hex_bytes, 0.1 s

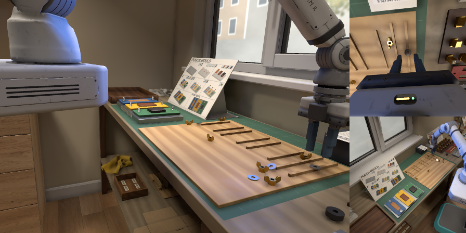R 360 204 547, 0 100 0, 43 0 -90, 33. Base. Camera 270, 1 24 97, 100 -5 0

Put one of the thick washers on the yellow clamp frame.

7FA80086E800800800B42800800800
